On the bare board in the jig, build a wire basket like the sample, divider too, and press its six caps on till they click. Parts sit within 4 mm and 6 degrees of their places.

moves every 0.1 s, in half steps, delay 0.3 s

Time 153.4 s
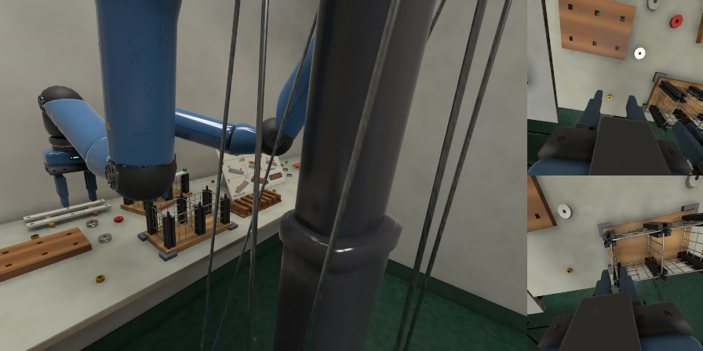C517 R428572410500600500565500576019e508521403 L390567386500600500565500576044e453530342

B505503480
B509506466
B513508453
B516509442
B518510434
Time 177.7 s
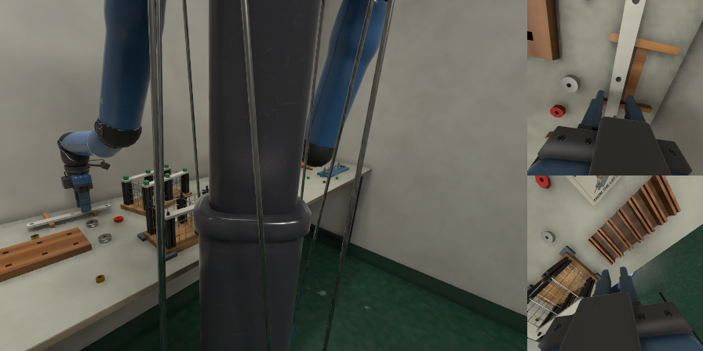C517 R490572471500600500594500534019e536528407 L346602445500600500424500565039e410522403

L500506500
hold
hold
hold
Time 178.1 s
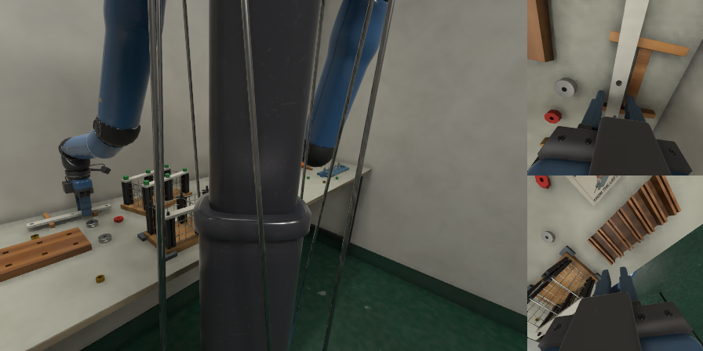C517 R490572471500600500594500534019e536528407 L346607445500600500424500565037e409522403

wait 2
L500480500
L500458500
L501430498
L501408498
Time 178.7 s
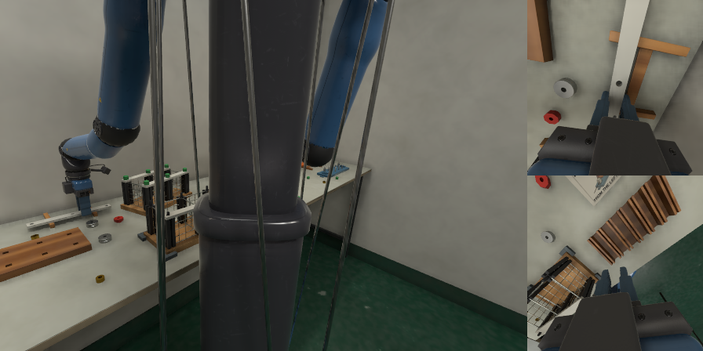C517 R490572471500600500594500534019e536528407 L346607445500600500424500565023e409522404

L502398499
L506398500
L518410499
L533426499
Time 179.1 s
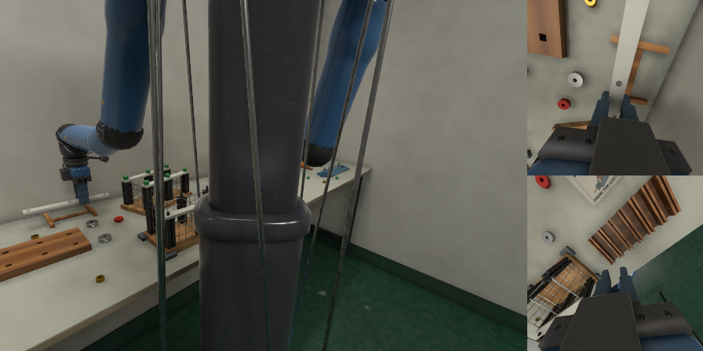C517 R490572471500600500594500534019e536528407 L346593445500600500424500565023e412524401

L556448500
L575466501
L591482499
L603494499
